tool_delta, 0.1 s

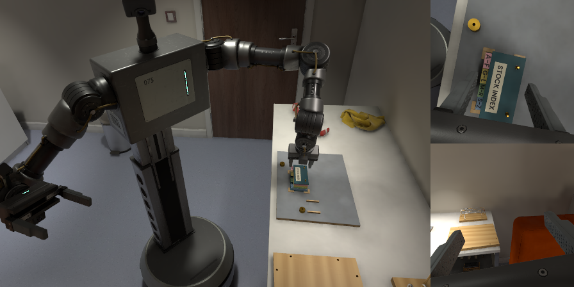R -349 475 412, 93 7 -36, -33 -27 -91, 110. L 297 826 933, 6 94 34, 98 0 -18, 66. Base. Camera 1778, -4 60 80, 100 7 0

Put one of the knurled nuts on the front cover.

R502499499 L543470502500482499472 B500500500
